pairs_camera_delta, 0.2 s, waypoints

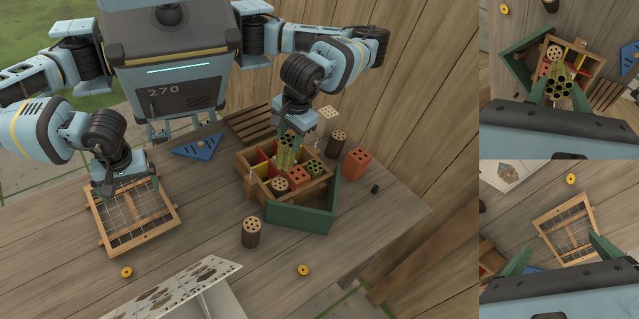R -266 79 768, -3 63 78, -96 21 -20, 110. L 128 -47 820, -2 64 77, -63 -61 49, 45. Base. Camera 1651, 2 -63 -77

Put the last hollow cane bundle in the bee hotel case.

R: position x=+0 y=+0 z=+0 rotation rx=-0.1 ry=+0.1 rz=+0.0 | L: position x=-44 y=+5 z=+39 rotation rx=-0.2 ry=+4.8 rz=+6.4 grip=-8 | base forward=+0 left=+0 turn_left=+0.0
